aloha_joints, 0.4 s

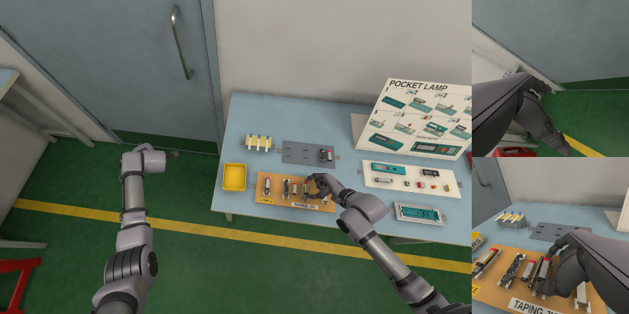R joints -32 32 113 27 -33 54, 354 -354 862, 20 53 -83, 88 -47 -9, 30, tips 15 14 125, 23 75 126, 5 44 66, -12 42 59, -28 39 53. L joints 33 -1 52 150 50 -150, 663 219 834, 3 20 -98, -93 -34 -10, 96, tips 15 12 123, 26 -105 124, 5 -106 125, -16 -106 122, -40 -102 103. Torso joints 554. Base. Camera 218 -18 1644, 40 -12 -91, -29 -96 0
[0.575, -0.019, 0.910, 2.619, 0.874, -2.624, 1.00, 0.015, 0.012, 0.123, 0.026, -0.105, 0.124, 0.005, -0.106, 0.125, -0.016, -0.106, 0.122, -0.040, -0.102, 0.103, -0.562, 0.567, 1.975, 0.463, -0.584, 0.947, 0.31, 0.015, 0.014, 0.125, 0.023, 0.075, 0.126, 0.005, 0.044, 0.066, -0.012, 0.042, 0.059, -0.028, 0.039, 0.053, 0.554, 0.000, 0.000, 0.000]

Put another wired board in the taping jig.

[0.575, -0.018, 0.909, 2.620, 0.874, -2.625, 1.00, 0.015, 0.012, 0.123, 0.026, -0.105, 0.124, 0.005, -0.106, 0.125, -0.016, -0.106, 0.122, -0.040, -0.102, 0.103, -0.558, 0.562, 1.967, 0.436, -0.605, 0.938, 0.15, 0.015, 0.022, 0.123, 0.023, 0.069, 0.125, 0.005, 0.044, 0.067, -0.012, 0.042, 0.059, -0.027, 0.039, 0.053, 0.554, 0.000, 0.000, 0.000]
